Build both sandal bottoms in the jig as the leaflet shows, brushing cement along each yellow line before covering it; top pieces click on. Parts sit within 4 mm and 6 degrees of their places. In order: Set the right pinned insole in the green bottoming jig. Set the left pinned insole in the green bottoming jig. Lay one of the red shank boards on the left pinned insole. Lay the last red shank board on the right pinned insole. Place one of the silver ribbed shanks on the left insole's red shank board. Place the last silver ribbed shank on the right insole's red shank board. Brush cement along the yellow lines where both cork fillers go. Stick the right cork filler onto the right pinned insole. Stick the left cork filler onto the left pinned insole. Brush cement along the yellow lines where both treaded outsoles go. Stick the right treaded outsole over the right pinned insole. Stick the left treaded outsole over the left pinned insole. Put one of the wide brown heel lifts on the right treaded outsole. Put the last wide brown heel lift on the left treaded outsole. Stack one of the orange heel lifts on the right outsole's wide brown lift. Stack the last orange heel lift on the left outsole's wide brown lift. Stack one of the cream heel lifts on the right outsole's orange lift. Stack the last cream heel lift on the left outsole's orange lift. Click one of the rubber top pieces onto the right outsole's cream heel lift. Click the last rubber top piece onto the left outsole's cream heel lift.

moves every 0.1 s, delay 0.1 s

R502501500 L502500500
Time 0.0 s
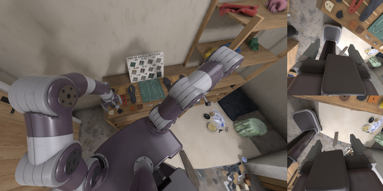C560 R596676336500600500583500555094e570559316 L447661320500600499583500556094e447548278

R502504500 L502503499
R502511500e497508502 L502510499e497511503
R502519499e497516501 L501518500e497520502
R501523499e496521501 L501522500e497525502
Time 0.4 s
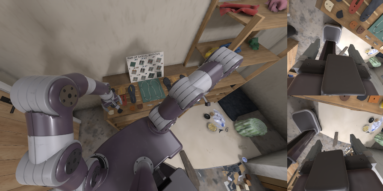C560 R596677336500600500584500555094e570558316 L447662320500600499583500556094e447547279

R501521500e496520501 L502521500e497523501
R501516500e496515501 L502516499e498519501
R502509499e497507501 L502508499
hold
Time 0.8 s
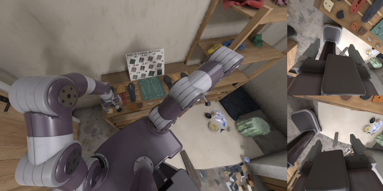C560 R596676335500600500584500555094e569558316 L447661320500600499583500556094e447547278

R502501500
hold
hold
hold
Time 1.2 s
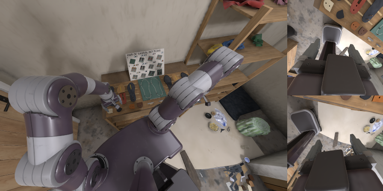C560 R596676336500600500584500555094e569559316 L447661320500600499583500556094e447548278

B501494496
B502484488
B503472479
B504462471
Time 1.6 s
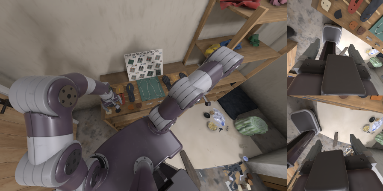C560 R597676337501600500584499555094e572559318 L448661321501600500583500556094e449548280

B505453464
B505446458
B505440453
B506437452
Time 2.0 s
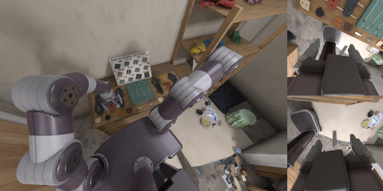C559 R596676338500600500584499555094e567560320 L448661323500600500583500556094e445549280

B506436452
B506438453
B505442456
L500500498 B505449460
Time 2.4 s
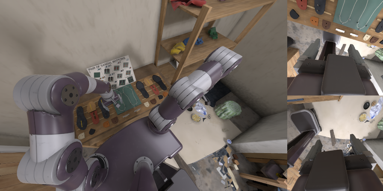C560 R596676338500600500583500555094e569560319 L447661322500600499583500556094e446549281

B504457466
B504466474
B503477483
B501488491
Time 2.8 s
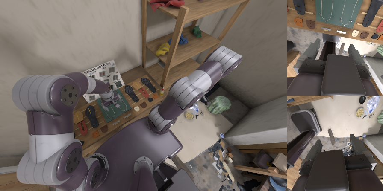C560 R595676337500600500584500555094e567560318 L447661322500600499583500556094e445549280

hold
hold
hold
hold
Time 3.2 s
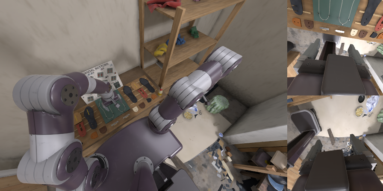C559 R596676339500600500584500555094e570560321 L448661323500600499583500556094e447549283

hold
hold
hold
hold
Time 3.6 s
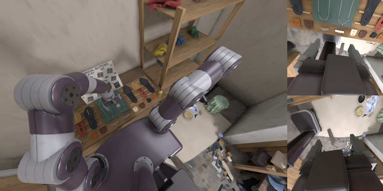C559 R596676339500600500584500555094e570560321 L448661323500600499583500556094e447549283

hold
hold
R490502507500500500473 L490509500500500500476
R477502514 L477518498
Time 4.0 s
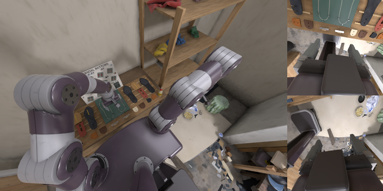C559 R596676339500600500584500555093e570560321 L447661323500600500583500556094e447549283

R464501521 L464527496
R456501525 L456532495
R453502527 L453535494
R452502528 L453535494
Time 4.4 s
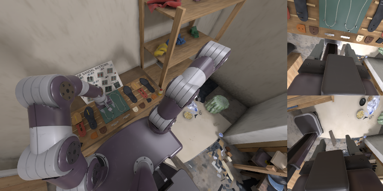C559 R580676347501600500584499555067e563558327 L432672321501600499583499556070e439554288

R452502528 L453535494
R452501528 L452535494500499502500
R451502527 L452535494
R451502527500499501500 L452535494
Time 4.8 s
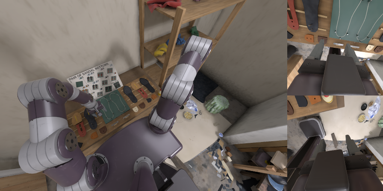C559 R558676360501600500584499555067e547557336 L410688318501600499583500556070e422567293

R451503528 L452535493
R452504528 L453535494
R452509528 L454534494
R453515527 L457531494
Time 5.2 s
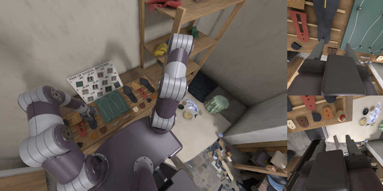C559 R538677371501600500583499556067e534560343 L391702315501600499582500557070e407581294

R455521526 L467524496
R457525525 L478517498
R459530524 L489509500
R461534523 L497504501499500501500
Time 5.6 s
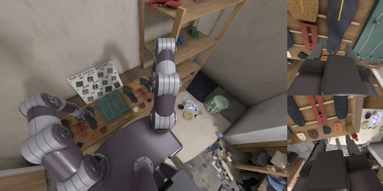C559 R522685379501600499583499556067e525566349 L381709314501600500583500556070e401588293

R463536522
R464537521
R465536520
R468533519
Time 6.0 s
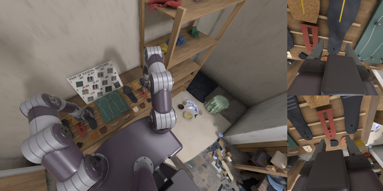C559 R505701389501600499583500556067e512584358 L380709314500600499583501556070e400589293

R475527515
R484519510
R492510506
hold
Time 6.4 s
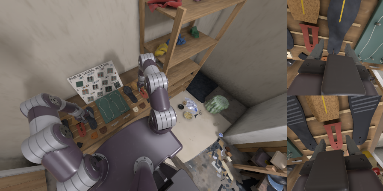C560 R497709393501600499583500556067e507593360 L380709314500600499583501556070e401589293

hold
R501502501500499501500 L501500500
R501502501
hold
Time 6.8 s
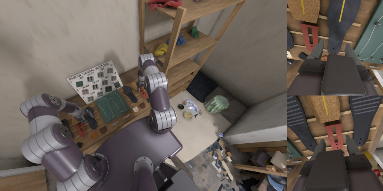C559 R497709393500600500583500556067e507594360 L380709314500600499583501556070e400589293

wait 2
R502502501 L502501501
R502503502
L502502501
hold
